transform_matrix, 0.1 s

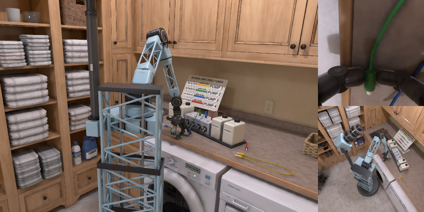R 491 -196 968, -2 -11 -99, 87 -48 4, 11, tips 0 -19 156, 30 114 166, 0 15 159, -30 109 170. Base. Camera -1172 -322 1669, 95 16 -27, 18 -98 2
matrix: 0.486 0.874 -0.016 0.491 0.868 -0.484 -0.113 -0.196 -0.107 0.041 -0.993 0.968; gripper: 0.011; thumb: 0.000 -0.019 0.156; index: 0.030 0.114 0.166; middle: 0.000 0.015 0.159; ring: -0.030 0.109 0.170
base: 0.000 0.000 0.000

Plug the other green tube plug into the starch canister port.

matrix: 0.484 0.875 -0.023 0.492 0.869 -0.483 -0.109 -0.196 -0.106 0.033 -0.994 0.982; gripper: 0.000; thumb: 0.000 -0.006 0.149; index: 0.030 0.106 0.171; middle: 0.000 -0.008 0.146; ring: -0.030 0.108 0.170
